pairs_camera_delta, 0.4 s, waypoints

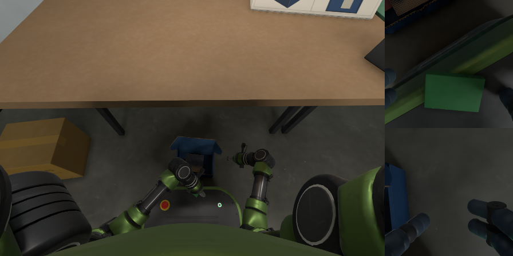R 262 191 931, 3 24 97, 99 9 -5, 40, tips 0 -29 145, 12 28 146, -12 28 146. L 6 309 793, 0 49 87, 79 53 -30, 109, tips 0 63 146, 12 -63 146, -12 -63 146. Base. Head 0 60. Camera 1112, 0 -50 -87

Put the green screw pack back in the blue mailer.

R: position x=+0 y=+0 z=+0 grip=-1 thumb thumb_x=+0 thumb_y=+0 thumb_z=+0 index index_x=+0 index_y=+0 index_z=+0 middle middle_x=+0 middle_y=+0 middle_z=+0 | L: position x=+0 y=+2 z=+2 rotation rx=-0.2 ry=+0.2 rz=-0.1 grip=-36 thumb thumb_x=+0 thumb_y=-19 thumb_z=+0 index index_x=+0 index_y=+18 index_z=+0 middle middle_x=+0 middle_y=+19 middle_z=+0 | base forward=+0 left=+0 turn_left=+0.0
